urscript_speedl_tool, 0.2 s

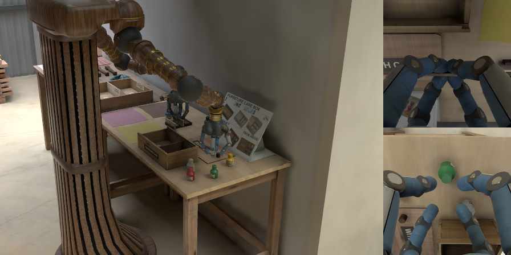R 127 1047 2181, 0 100 0, -98 0 21, 50, tips 0 -35 179, 35 0 179, 0 35 179, -35 0 179. L -70 1047 2637, 0 100 0, -97 0 23, 4, tips 0 12 178, 11 2 177, -1 -12 177, -13 -1 177. Base. Camera 2045, 0 39 92, 100 -1 0

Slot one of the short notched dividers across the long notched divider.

speedl(in_tool([0.000, 0.000, 0.000, 0.00, 0.00, 0.00]), a=5) # right
rq_move(189) # right
set_thumb([0.000, 0.000, 0.000]) # right
set_index([0.000, 0.000, 0.000]) # right
set_middle([0.000, 0.000, 0.000]) # right
set_ring([0.000, 0.000, 0.000]) # right
speedl(in_tool([0.183, -0.060, 0.000, 0.00, 0.00, 0.00]), a=5) # left
rq_move(255) # left
set_thumb([0.000, 0.000, 0.000]) # left
set_index([0.000, 0.000, 0.000]) # left
set_middle([0.000, 0.000, 0.000]) # left
set_ring([0.005, 0.005, -0.005]) # left
set_base([0.000, 0.000, 0.00])
